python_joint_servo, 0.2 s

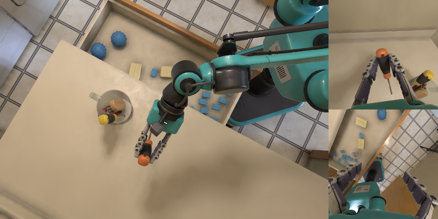R joints 14 8 95 0 90 6, 495 -296 1135, 0 0 -100, -34 -94 0, 116. L joints -12 28 98 -48 63 79, 757 200 1185, 58 56 -59, 76 -63 16, 32. Torso joints 124. Camera 703 182 1951, -4 -11 -99, -96 29 0
right.servo_j([0.248, 0.144, 1.658, -0.002, 1.567, 0.100])
right.gripper.move(0.116)
left.servo_j([-0.205, 0.482, 1.712, -0.845, 1.095, 1.383])
left.gripper.move(0.032)
torso.move(0.124)

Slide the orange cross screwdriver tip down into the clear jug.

right.servo_j([0.249, 0.144, 1.658, -0.001, 1.566, 0.099])
left.servo_j([-0.321, 0.507, 1.738, -1.101, 1.096, 1.508])
left.gripper.move(0.022)
